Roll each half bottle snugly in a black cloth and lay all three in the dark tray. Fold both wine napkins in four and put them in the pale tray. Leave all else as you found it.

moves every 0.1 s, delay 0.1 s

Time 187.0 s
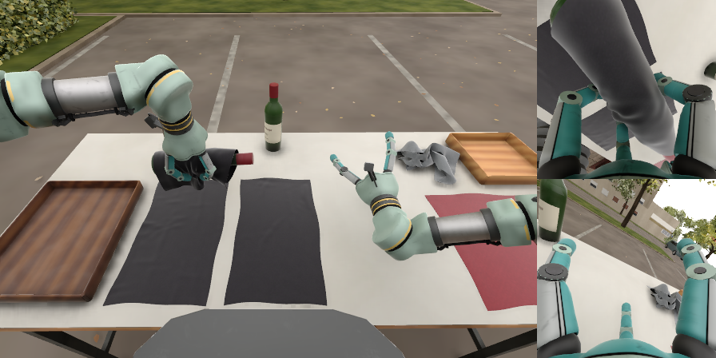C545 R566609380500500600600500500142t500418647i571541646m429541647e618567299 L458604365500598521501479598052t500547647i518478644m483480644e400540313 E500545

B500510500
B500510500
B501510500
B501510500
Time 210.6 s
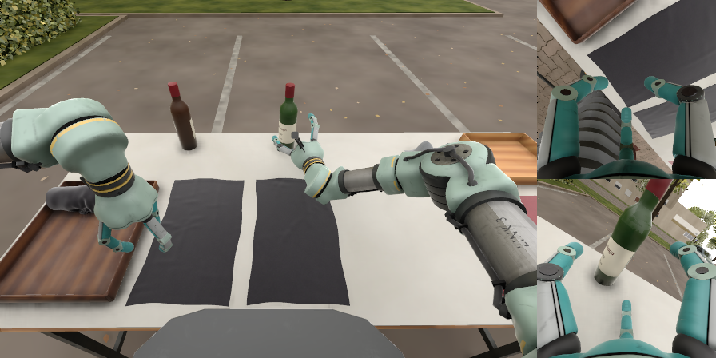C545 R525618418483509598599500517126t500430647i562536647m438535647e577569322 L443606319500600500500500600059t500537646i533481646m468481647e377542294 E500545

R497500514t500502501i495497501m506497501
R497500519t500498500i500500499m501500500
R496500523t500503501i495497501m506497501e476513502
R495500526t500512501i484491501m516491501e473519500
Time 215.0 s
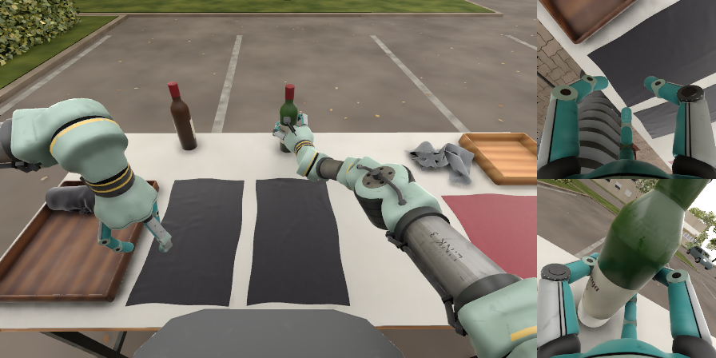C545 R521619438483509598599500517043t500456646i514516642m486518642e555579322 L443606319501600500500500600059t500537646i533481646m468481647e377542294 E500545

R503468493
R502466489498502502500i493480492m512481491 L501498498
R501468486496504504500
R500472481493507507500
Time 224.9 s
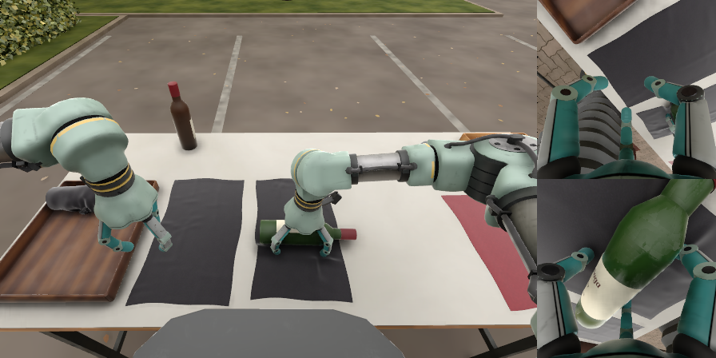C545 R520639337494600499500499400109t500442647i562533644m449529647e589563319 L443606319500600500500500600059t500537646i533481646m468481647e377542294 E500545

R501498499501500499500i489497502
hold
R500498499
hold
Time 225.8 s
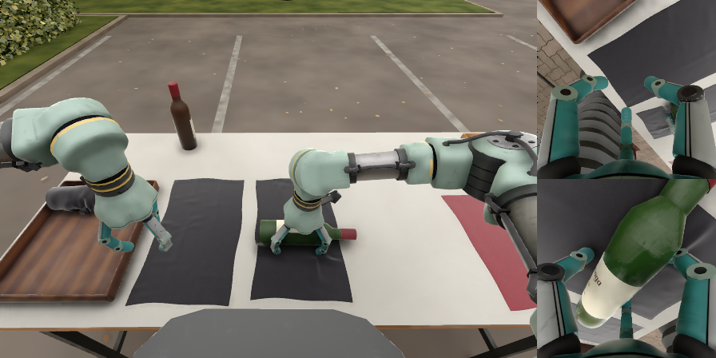C545 R520638337496600500500500400102t500441647i552530647m449530647e588561320 L443606319500600500500500600059t500537646i533481646m468481647e377542294 E500545

R500487499500500498500 L505499499
R500483500500501497500 L507498499
R501479500500501497500 L509498499
R501476498 L511499498
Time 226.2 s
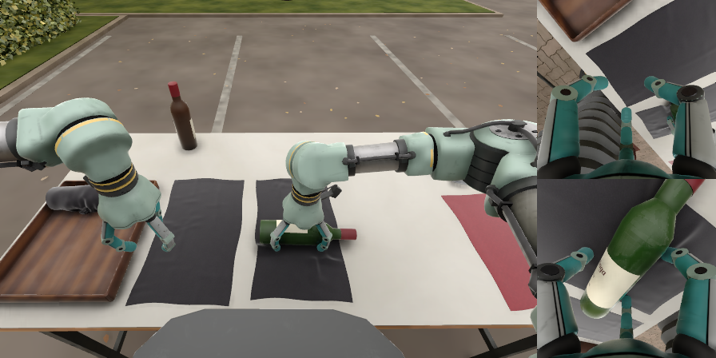C545 R520632337499600500499500400103t500441647i552530647m448530647e587556321 L445606319500600500500500600059t500537646i533481646m468481647e379542296 E500545

R501475497 L513500497
R502475497 L516501496
R503476496t500504500i497498500m503498500 L517501496
R503481495t500512500i490494500m510494500 L518502496
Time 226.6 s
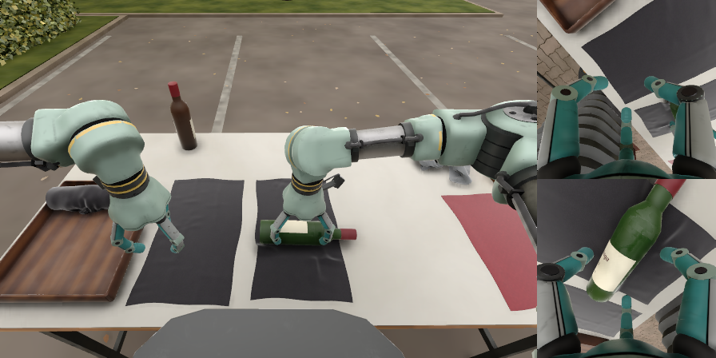C545 R520624336500600500499500400102t500441647i552530647m449530647e587549321 L450606318500600500500500600059t500537646i533481646m468481647e383542300 E500545

R504487494i490494500 L519502495
R505492492i490494500m510494500 L519503495
R506494491t500504500i490494500m510494500 L520503495
R507495490i490494500m510494500 L520503495
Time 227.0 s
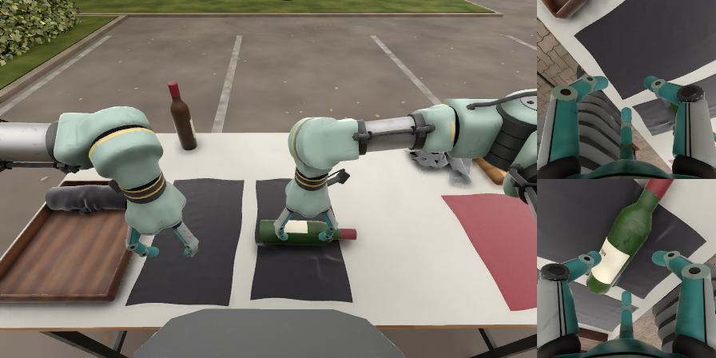C545 R521620334500600500499500400076t500453647i540523647m460523647e589546320 L457608317500600500500500600059t500537646i533481646m468481647e388543305 E500545

R509496488t500510500i496498500m504497500 L521502494
R510496487t500505500i496498500m504498500 L521503494
R511496486t500506500 L522503494
R511497485t500502499i495497499m505497499 L522504494
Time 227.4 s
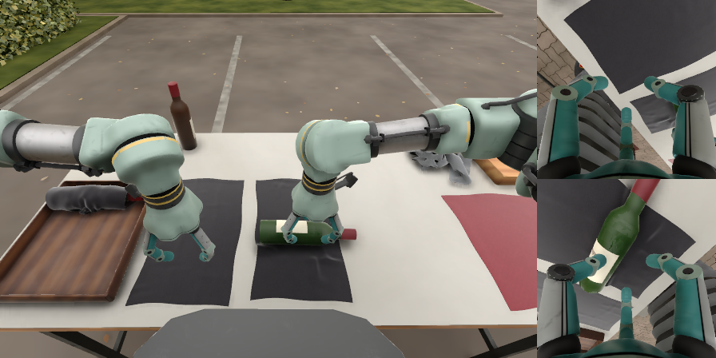C545 R525619330500600500499500400062t500460647i534520647m467519647e592545318 L464609315500600500500500600059t500537646i533481646m468481647e395545310 E500545

R512497485t500507498i490494498m510494498 L521504493
R511497484t500502500i499500500m500500499 L521505493
R511497484i503501500m497502500 L521505494
R510497484i505503501m495503501 L521505494
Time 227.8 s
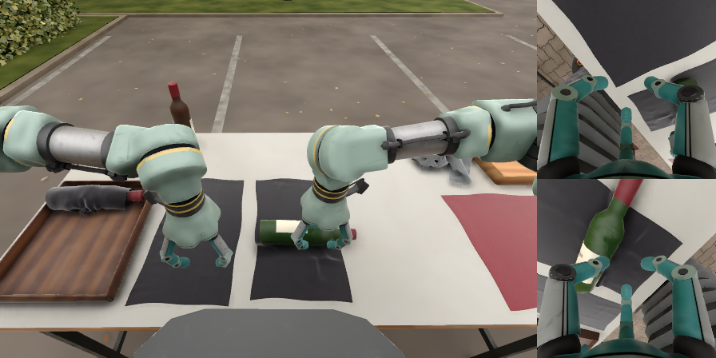C545 R529618325500600500499500400054t500463647i530517646m470517646e597544316 L472611313500600500500500600059t500537646i533481646m468481647e402547315 E500545

R510498484t500499500 L521505494
R509498485 L520506494
R507499485 L520506495500500500500
R506500485 L519507495
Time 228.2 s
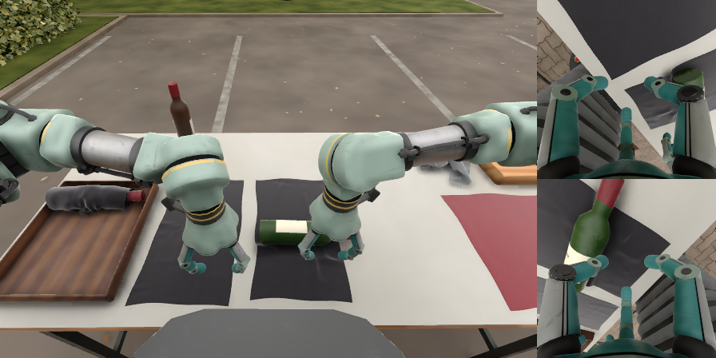C545 R532618319500600500499500400059t500462647i532519647m468519647e600543314 L479614311500600500500500600059t500537646i533481646m468481647e410549319 E500545

R505501485 L519508494
R505502484 L520509494
R505504483 L521509494
R505506483 L521510494
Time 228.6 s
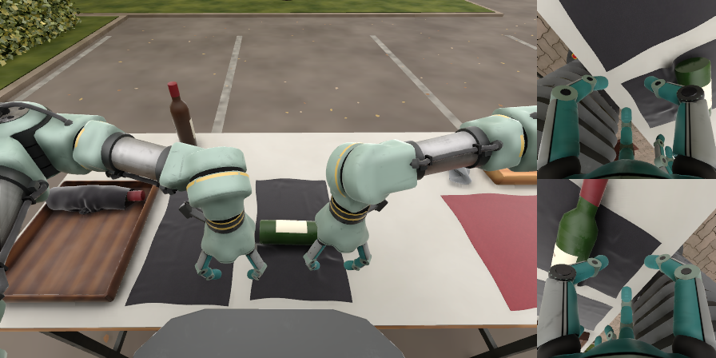C545 R534619314500600500499500400059t500462647i532519647m468519647e602544313 L487617310500600500500500600059t500537646i533481646m468481647e419552323 E500545

R504508484 L520511494
R503509485 L518513495
R503510486 L517513496500500500500
R502511488 L514514496
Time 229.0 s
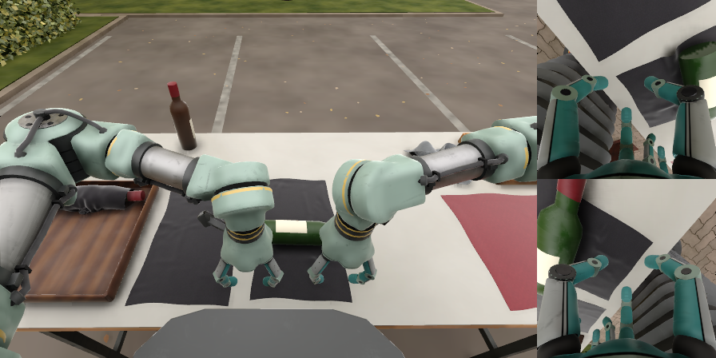C545 R535623309500600500499500400059t500462647i532519647m468519647e603547313 L494622308500600500500500600059t500537646i533481646m468481647e426557325 E500545

R502512490 L512514497
R501513494 L508515497
R500514496 L505516498
R499516498 L502517499
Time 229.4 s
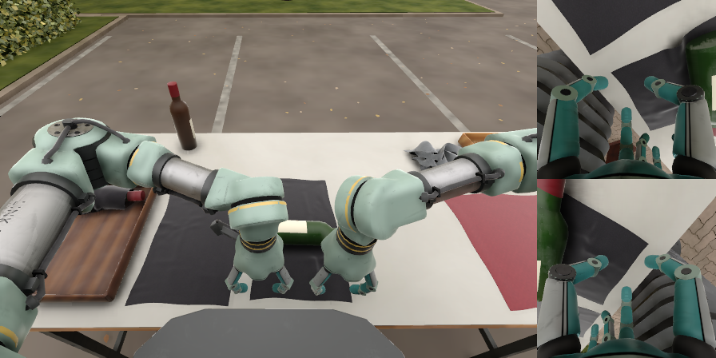C545 R536628306500600500499500400059t500462647i532519647m468519647e603551313 L497628308500600500500500600059t500537646i533481646m468481647e430561325 E500545

R499517499 L501518499
R499517499 L501518499
R500516499 L501516499
R500513499 L500512499
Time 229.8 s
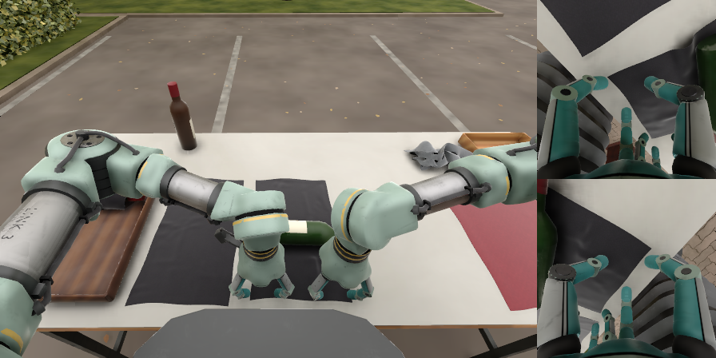C545 R536634306500600500499500400059t500462647i532519647m468519647e603557313 L498635308500600500500500600059t500537646i533481646m468481647e431566325 E500545

R500509499 L499508499
R499505499 L499504499
hold
hold
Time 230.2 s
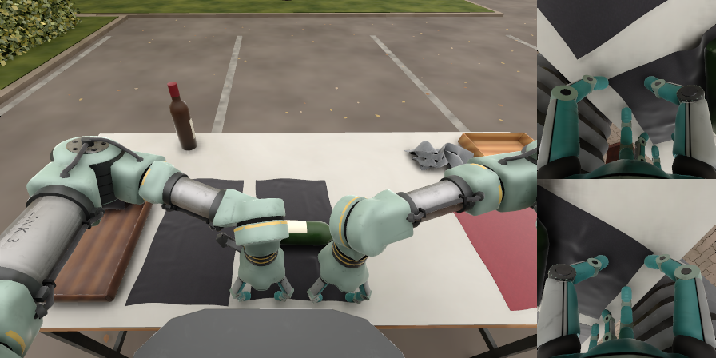C545 R536637306500600500499500400059t500462647i532519647m468519647e603559313 L498637308500600500500500600059t500537646i533481646m468481647e431567325 E500545

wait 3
L499499499
R498499499
L498499499
hold
hold
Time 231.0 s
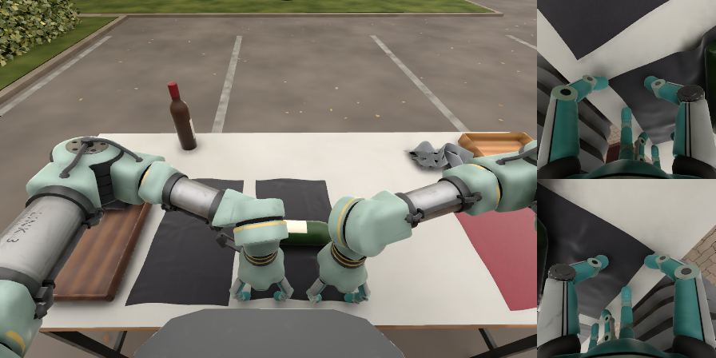C545 R536637306500600500499500400059t500462647i532519647m468519647e602559313 L498637308500600500500500600059t500537646i533481646m468481647e431567324 E500545

hold
R501498501 L502499501
R503499502 L504499504
R503499503500500499500 L505499505
R503500502 L505500504
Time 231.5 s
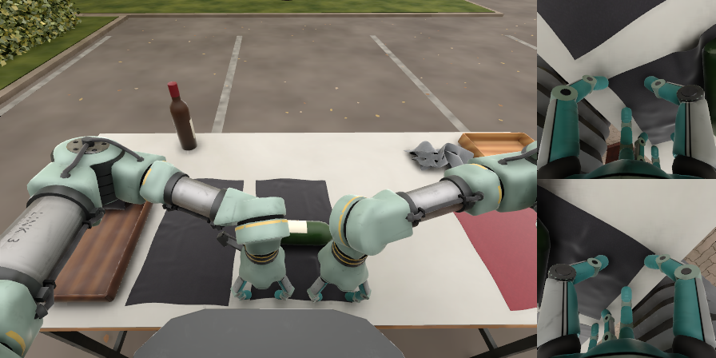C545 R536637307500600500499500400059t500462647i532519647m468519647e603559312 L499637309500600500500500600059t500537646i533481646m468481647e432567325 E500545

L503500503
R501500500 L501501501
R500502500 L500502500
R500504500 L500504499
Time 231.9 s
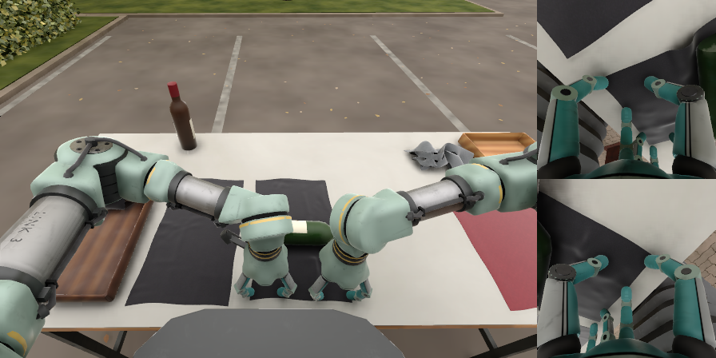C545 R537638308501600500499500400059t500462647i532519647m468519647e604559312 L500638310500600500500500600059t500537646i533481646m468481647e432568325 E500545

hold
R499501499 L499501499
hold
hold
hold
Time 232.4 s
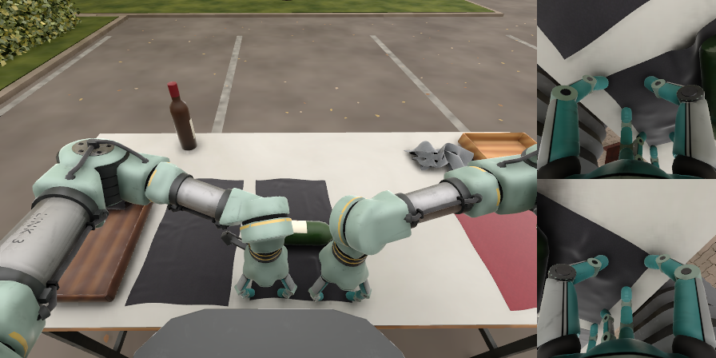C545 R537639308501600500499500400059t500462647i532519647m468519647e603560312 L500639310500600500500500600059t500537646i533481646m468481647e432568325 E500545

hold
R500500499 L499501499
R500502499
R500503499 L499502499
R499503499
Li500500501
L499502500
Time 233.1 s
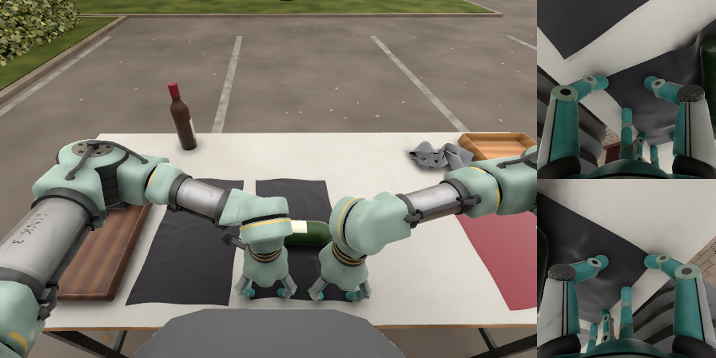C545 R537639308500600500499500400059t500462647i533519646m468519646e604561312 L500639310501600500500500600059t500537646i533481646m468482646e432569325 E500545

Rt500505499i494497499m506497499 Lt500495499i495503499m506503499
R500502499t500510498i488493497m512493497 Lt500491498i489506497m512507497
Rt500513496i483491495m516491495 Lt500488497i486508496m515509495
Rt500511497i486492496m515492496 L499502499t500491498i489507497m514508496
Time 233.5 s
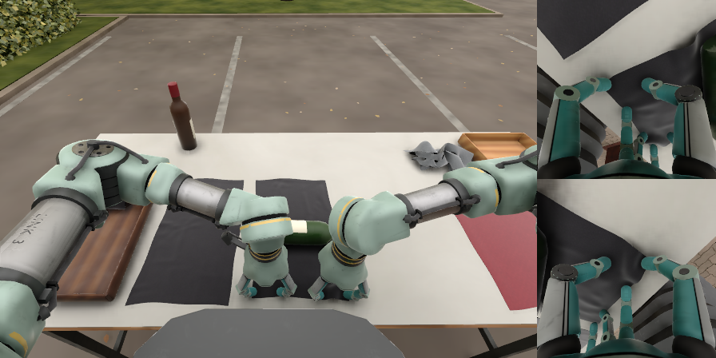C545 R537640308500600500499500400039t500471645i523513644m476513644e604561312 L500640310500600500500500600040t500529645i524486644m475486644e432569325 E500545

R500501498t500506499i494497499m507496499 L499501499i495503500m507503499
Rt500502501i500500501m500500501 L499501498t500499501i500500501m501500501
R499501498500499500500t500500502i503502503m497502503 L499501498t500501502i502499502m498498502
Rt500499502i504502503m496502503 Li503498502m497498502
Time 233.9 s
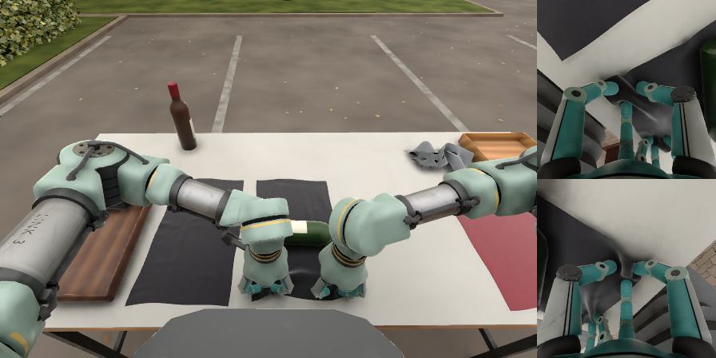C545 R537640308500600500500500400028t500475644i518510643m482510643e604561312 L500640310500600500500500600029t500524644i519489644m481489643e433569325 E500545

R500502498 L499502498i503498502
Ri503502502m497502502 Lt500502502m497499502
Rt500497502i505503502m496503502 Lt500503502i504497502m496498502
Rt500494502i508504502m493504502 Lt500506502i507496502m493496502
Rt500492502i509505502m491506502 Lt500508502i508495502m492495502
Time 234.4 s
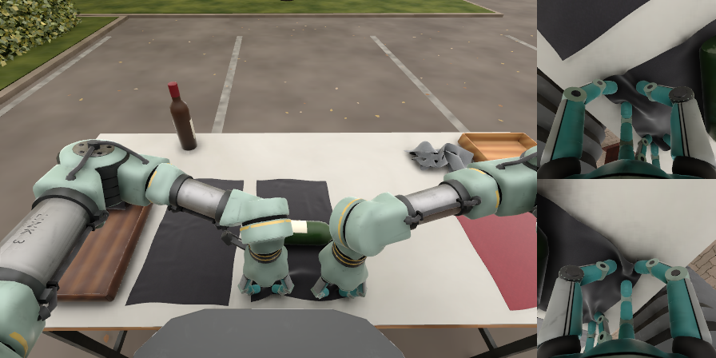C545 R537640308500600500500500400031t500475645i520512645m480511645e604561312 L500640311500600501500499600033t500525645i521488645m479488645e433569325 E500545

Rt500491501i509505502m491506502 Lt500509502i508495502m492495502
R500502499t500491501i509505502m490506502 L499502499t500509501i508495502m492495502
Rt500492501i509505502m490505502 Lt500508501i507495502m492496502
Rt500493502i510505503m489505503 Lt500508501i508495502m492496502
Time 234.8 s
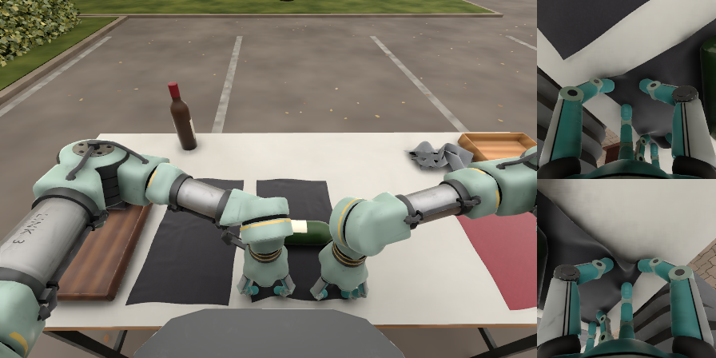C545 R537640308500600500500500400042t500469645i524515645m476515645e604561312 L500639310500600500500500600044t500532646i525485645m475485645e433569325 E500545

Rt500495501i505502502m494503502 Lt500503501i504498502m496498502
Rt500501500i499498500m502499500 Lt500497500i497502500m503502500
Rt500506499i493495498m508495498 Lt500492499i491505498m509505498
Rt500509498i490493497m511493497 Lt500488497i487508495m513508495
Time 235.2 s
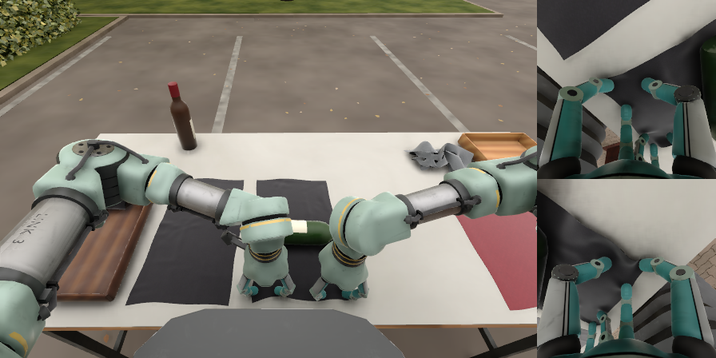C545 R537640308500600500500500400041t500469645i523514645m476514645e604561312 L500639310500600500500500600040t500530646i523487645m476486645e433569325 E500545

Rt500510498i488493496m512493496 Li489506496m511507496
Rt500509498i491494497m509495497 Lt500495499i495503499m505503499
Rt500504500i497498500m503498500 Lt500499501i501499502m499500502
R499501497t500501501i501501502m499501502 L499501497t500501502i503498503m497498503
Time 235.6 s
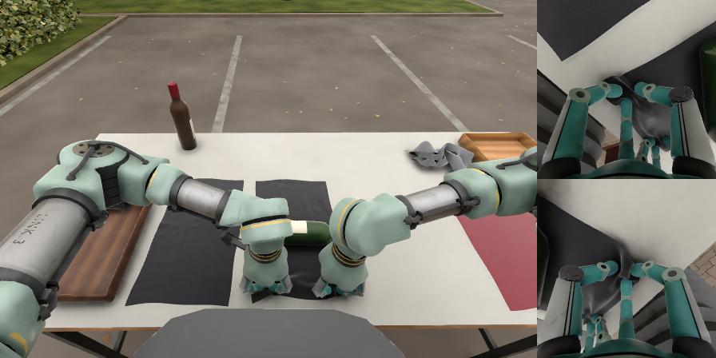C545 R537640308500600500500500400017t500479643i512507642m487507642e604561312 L500640310500600500500500600021t500522644i514492643m486492643e433569324 E500545

R499502497t500499502i503502503m497502503 Li503498502m497498502
Ri504502502m496502502 L499503498t500502502i503498502m497498502
Rt500498502i503502502m497502502
Ri503502502m497502502 L499503498i503498501
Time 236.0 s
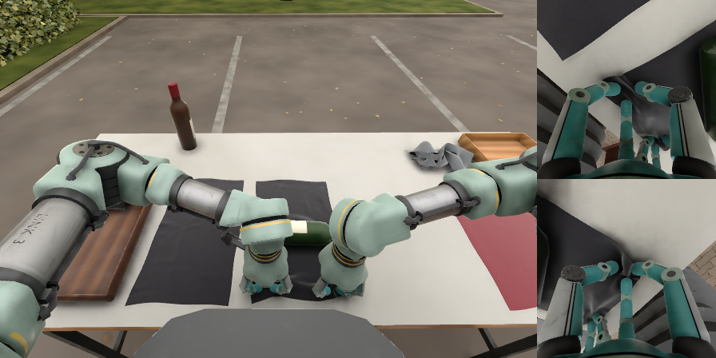C545 R537640308500600501500501400022t500478645i515509644m485509644e604561312 L500640311500600501500499600025t500522645i517490645m483490645e433569325 E500545

Ri503502502m497502502 Lm497499501
Rt500497502i504503502m496503502 L499502498t500503501i504498501m496498501
R500502498t500495502i507504502m493504502 Lt500505502i506497502m494497502
Rt500493502i509505502m491505502 Lt500506502i507496502m492496502
Ri509505502m491505502 Lt500506502i507496502m492496502
Rt500493501i509505502m492505502 Lt500507502i508496502m492496502
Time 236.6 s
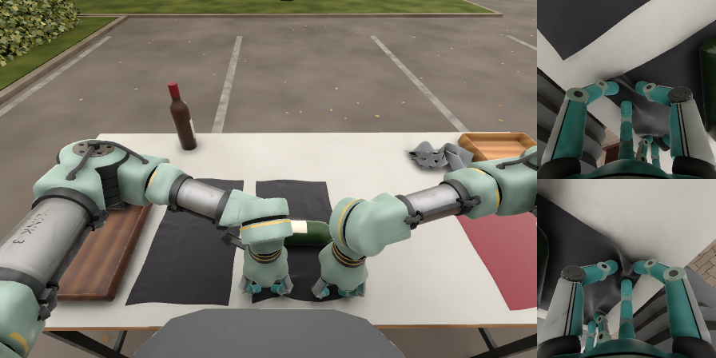C545 R537640308500600500500500400030t500476646i520511645m480511645e604561312 L500640310500600501500499600030t500524645i519488645m481488645e433569325 E500545

Rt500494501i508505502m492504502 Lt500507502i508496502m492496502
R500502499t500494501m492504502 Lt500507502i508496502m492496502
R500502499t500500501i502501502m497501502 Lt500503501i504498501m496498501
R499502500t500506499i493495498m507496498 L500503500t500496499i495504499m505504499
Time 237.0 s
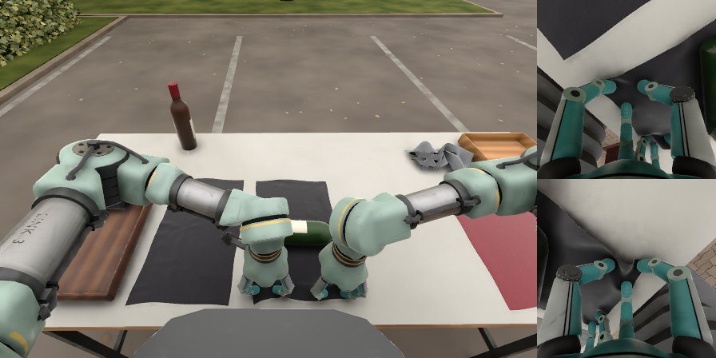C545 R537640308500600500500500400037t500472646i522514645m478513645e604561312 L500639310500600501500499600037t500527646i523486646m477486646e433569325 E500545

R499502501t500516494i482489491m518489491 L501503501t500489497i487508495m513508495
R498502502t500523490i473484484m527484484 L501502501t500485495i482511492m518511492
R498501502t500519491i478487486m522487486 L501501501m515509493
R497500502t500512495i486492492m514492492 L501501500t500491497i490506496m510506496
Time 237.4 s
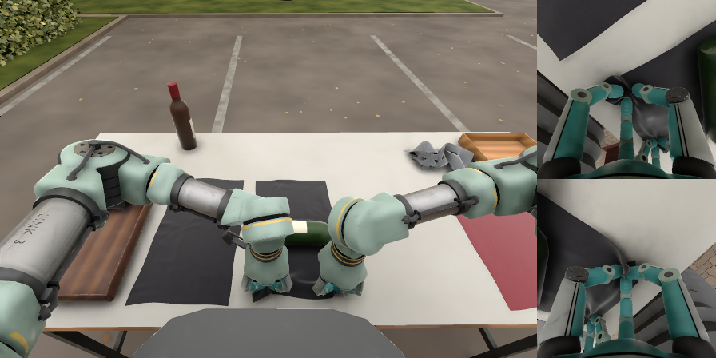C545 R537640309500600500500500400001t500489640i507503638m493502638e603561312 L500640311500600500500500600004t500514642i507496639m492496640e433569324 E500545

R497500502m514494493 L501500500t500494498m506503498
R497501502t500510496i485493492m515493492 L501501501t500495499i494502498m506502498
R498502502t500513494i484492490m517492490 L502501501t500496499i493502497m507503497
R498503502t500514494i482491490m518492490 L502502502t500496499i492503497m508503497
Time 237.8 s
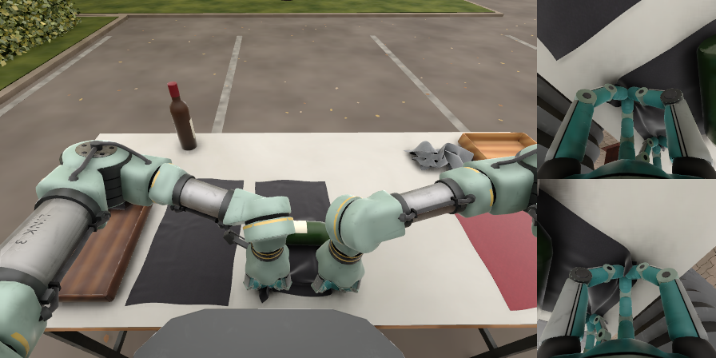C545 R536641310500600500500500400001t500489642i507502640m493502640e603562313 L501641312500600500500500600000t500509641i507498640m493498640e433569325 E500545

R498503503t500514493i482491489m518491489 Lt500496499
R498503503t500514492i481490488m519490488 L501502502i491503496m509504496
R498503503t500515492 L502503502t500496499i491504495
R498503502 Lt500495499m510504495
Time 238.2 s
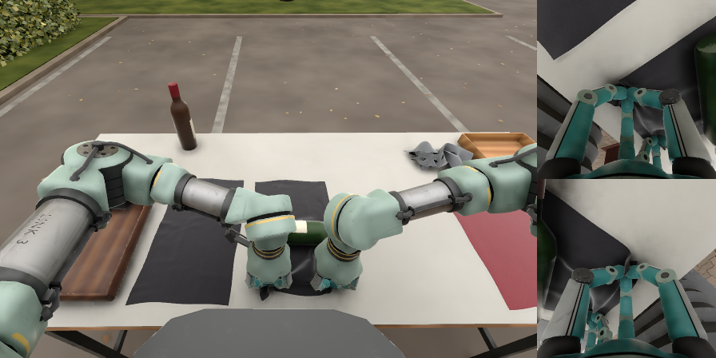C545 R535640311500600500500500400000t500490643i507503642m493503642e602561314 L502641313500600500500500600000t500508641i507497641m493497641e434569325 E500545

Ri480489486m520489486 L501502501i490504495
R500502501 Li490505495
Lt500495498m511506494
Li489506494
R500503500t500515491
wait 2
R500501500 L500501500t500494497
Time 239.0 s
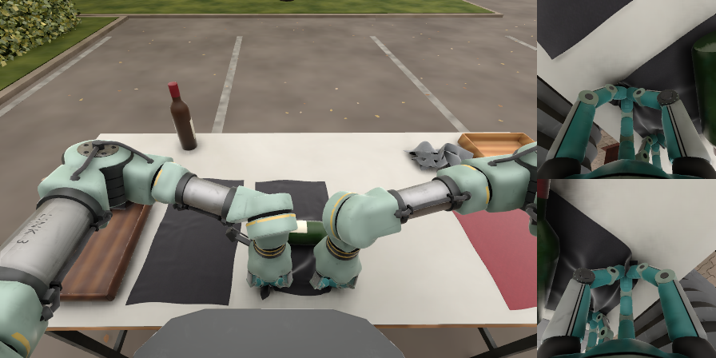C545 R535640312500600500500500400000t500491643i507504642m493503642e602561314 L502640313500600500500500600000t500507642i507497642m493497642e434569325 E500545

R500498501 L500499501m512506493
R500495502499501500500 L500495501499500500500
R499491503 L501491502i489506493
R499487503498500500500i479489485m521489485 L501487502498500500500i489505493
R498484504498500500500 L501484502498501500500
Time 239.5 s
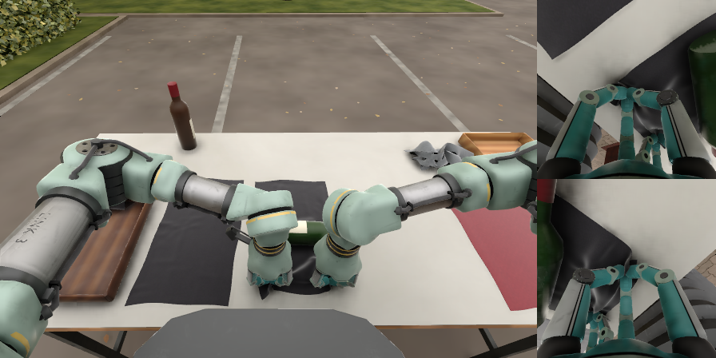C545 R535638312500600499499499400000t500490643i507503642m493503642e602559313 L502639313500600499500501600000t500507642i506498642m494498643e434567325 E500545

R498484505498500500500 L500484503498501500500t500494497
R498484506498501500500t500517490m521489484 L500484505498500500500
R499485506498500500500 L500484506498500500500
R499484507498500500500 L500485506498500500500
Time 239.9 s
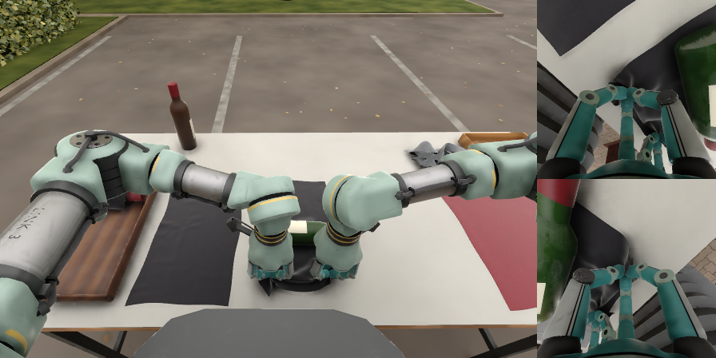C545 R535633314500600496499496400000t500490644i507503643m493503643e602554314 L502633315500600496501504600000t500507642i506498642m494497643e434564326 E500545

R500485507498500500500 L499485506497500500500
R500485508497500500500 L499485507
R499485509497500500500 L499485508497500500500
R499485509497500500500 L499486509497500500500
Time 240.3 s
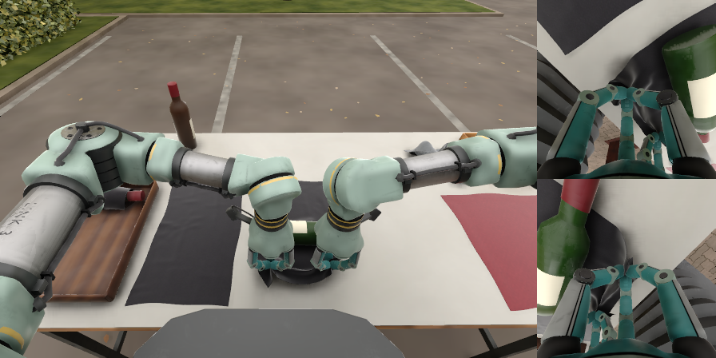C545 R535628317500600493499493400000t500490644i507503643m493503643e602550313 L502628317500600493501507600000t500507642i506498642m494497643e433560326 E500545

R499486510497500500500 L500486510497500500500
R500487510 L500486511498500500500
R500487511497500500500 L500487511497500500500
R499488511 L499488512497500500500
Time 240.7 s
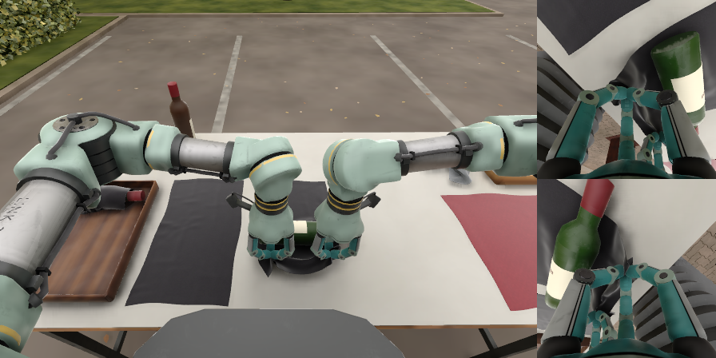C545 R535623321500599489499489401000t500490644i507503643m493503643e601547314 L503623321500599489501511599000t500507642i506498642m494497643e433557326 E500545

R499490512497500500500 L499490512497500500500
R499492512497500500500 L499492512497500500500
R499492514497500500500 L499493513497500500500
R499493515497500500500 L500493514497500499500
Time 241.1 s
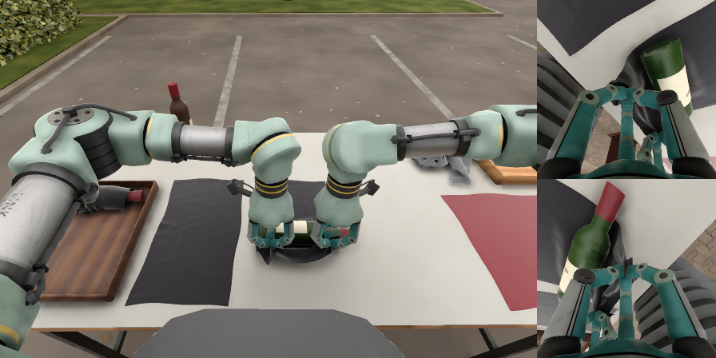C545 R535620326500599485499485401000t500490644i507503643m493503643e600545314 L503620326499599485501515599000t500507642i506498642m494497643e434555326 E500545

R499494515497500500500 L500494516497500499500
R500495515496500499500 L500495516497500500500
R500497515496500499500 L499497516497500500500
R500499516496500500500 L499499515496500500500
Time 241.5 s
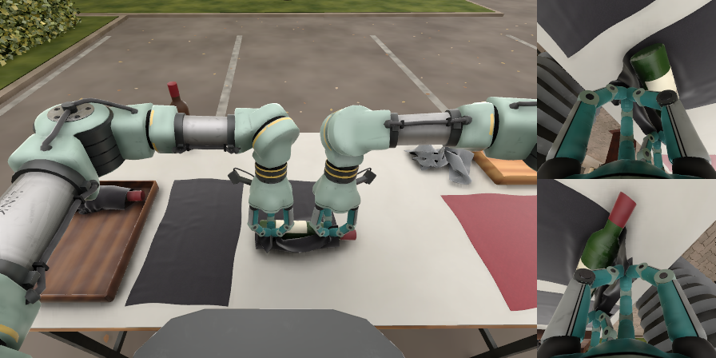C545 R535618332500598481499481402000t500490644i507503643m493503643e597545316 L503618332500598481501519598000t500507642i506498642m494497643e435553326 E500545

R500501515496500500500 L499501515496500500500
R499502515496500500500 L499502515496500500500
R499504514496500500500 L500504515496500500500
R499505514495500500500 L500505514495500500500
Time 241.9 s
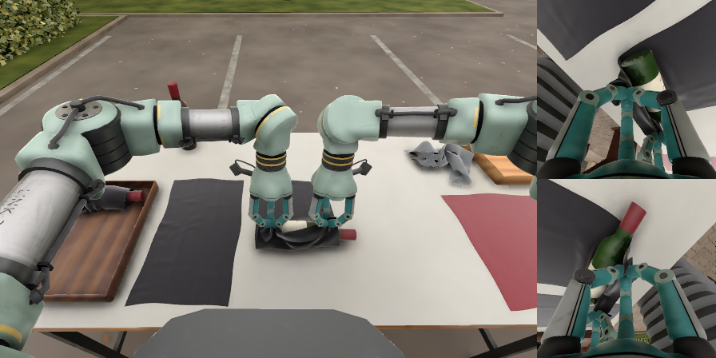C545 R535619337500597475499475403000t500490644i507503643m493503643e594547317 L503619338500597476501524597000t500507642i506498642m494497643e438553326 E500545

R500507514494500500500 L500507513494500500500
R500508514494500500500 L499508513493500500500
R500507513495500500500 L499506513494500500500
R500504513496500500500 L499504514496500500500
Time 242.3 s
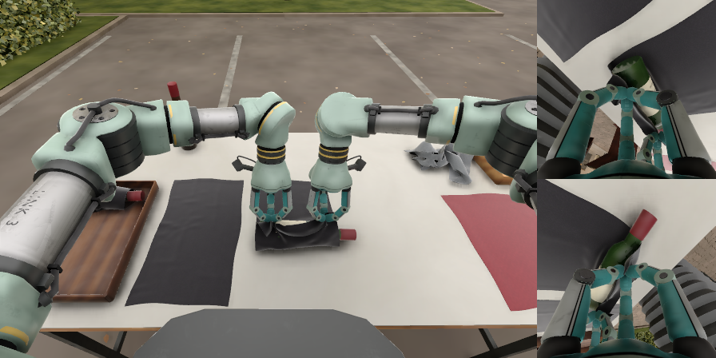C545 R535622343500595468499468405000t500490644i507503643m493503643e589550320 L503622343500595468501532595000t500507642i506498642m494497643e443555327 E500545

R499501514497500500500 L499502514497500500500
R499501515497500499500 L499502515498500500500
R499501516 L500502515498500500500
R500503515 L500503514
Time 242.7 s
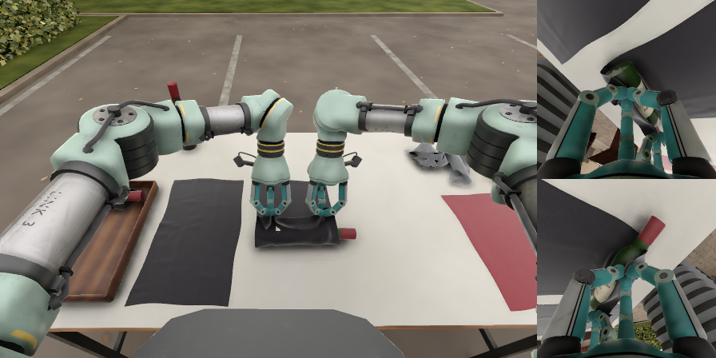C545 R535623348500593464499464407000t500490644i507503643m493503643e583552322 L503623349500593464501536593000t500507642i506498642m494497643e449555327 E500545

R500505513 L499505513500500500500
R500507511502500500500 L499506511502500500500
R499507509503500500500 L499507508504500500500
R499507506505500500500 L499507505505500500500
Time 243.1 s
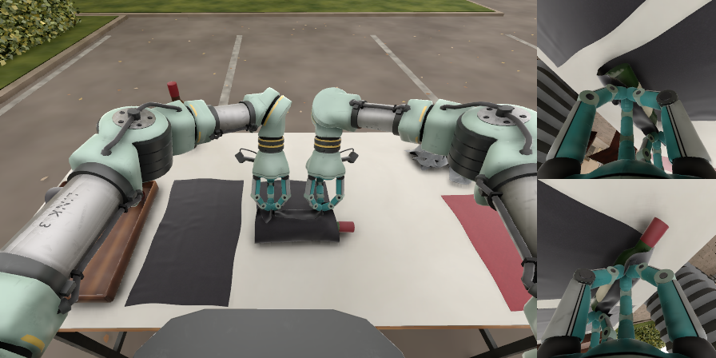C545 R535626353500593464499464407000t500490644i507503643m493503643e580554322 L503626354500593464501536593000t500507642i506498642m494497643e453557326 E500545

R499506503505500500500 L499506503505500500500
R500504502504500500500 L499505502504500500500
R500502501
hold
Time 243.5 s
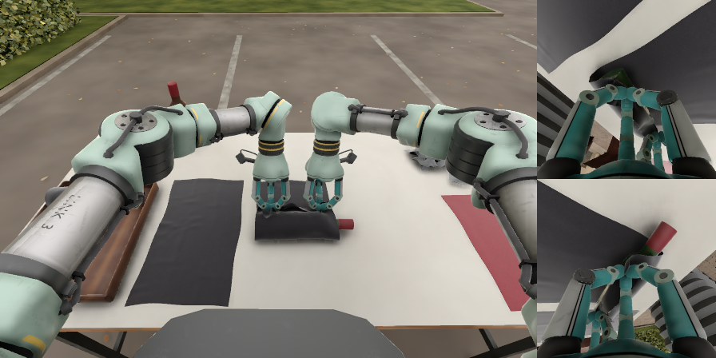C545 R535628355500595469499469405000t500490644i507503643m493503643e581556322 L503628356499595469501531595000t500507642i506498642m494497643e452558326 E500545

hold
hold
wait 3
L498499497
hold
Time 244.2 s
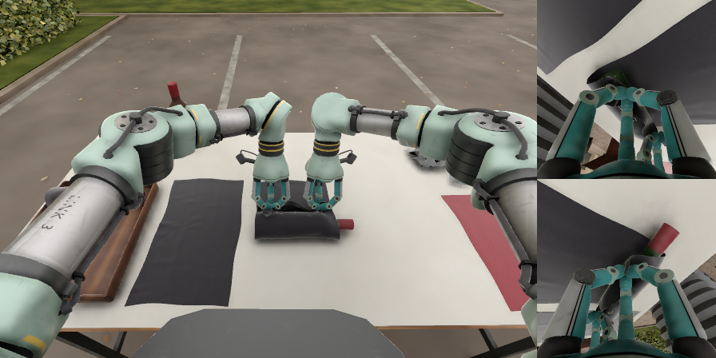C545 R535628356500595469499469405000t500490644i507503643m493503643e581556322 L503628356499595469501531595000t500507642i506498642m494497643e452558326 E500545

hold
hold
L500499499
R500499501 L500499501
R500500503 L500499503
